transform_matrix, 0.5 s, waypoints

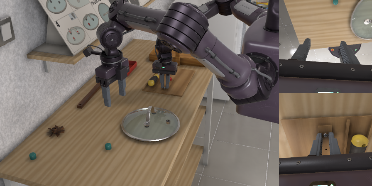R 557 -252 27, 0 0 -100, 98 19 0, 14. L 469 298 273, 0 0 -100, -9 -100 0, 66. Base. Camera -89 1085 830, 44 -75 -49, -87 -49 -4
right matrix: -0.189 0.982 -0.002 0.557 0.982 0.189 0.002 -0.252 0.002 -0.001 -1.000 0.027; gripper: 0.014
left matrix: 0.996 -0.086 -0.004 0.469 -0.086 -0.996 -0.004 0.298 -0.004 0.004 -1.000 0.273; gripper: 0.066
base: 0.000 0.000 0.000

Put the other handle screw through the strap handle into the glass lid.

right matrix: -0.189 0.982 0.000 0.557 0.982 0.189 0.001 -0.251 0.001 0.000 -1.000 0.044; gripper: 0.000
